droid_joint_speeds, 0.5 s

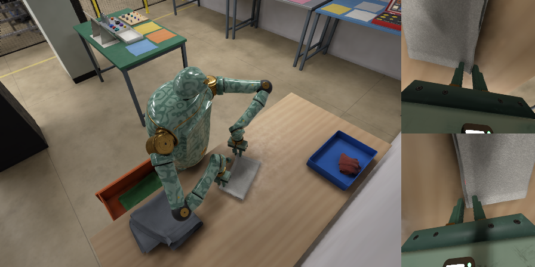R joints 50 35 -74 131 91 -129 39, 325 -115 830, 11 0 -99, 99 2 11, 20. L joints 99 29 -125 131 82 -78 42, 330 119 832, 11 0 -99, -99 1 -11, 20. Torso joints 307. Base. Camera 586 -678 1975, -36 55 -75, 87 48 -6

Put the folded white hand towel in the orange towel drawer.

[0.12, 0.01, -0.07, 0.13, 0.34, -0.10, 0.26, 0.77, 0.08, 0.01, 0.03, 0.14, 0.21, 0.01, 0.01, 0.80, 0.001, 0.000, 0.000, 0.000]
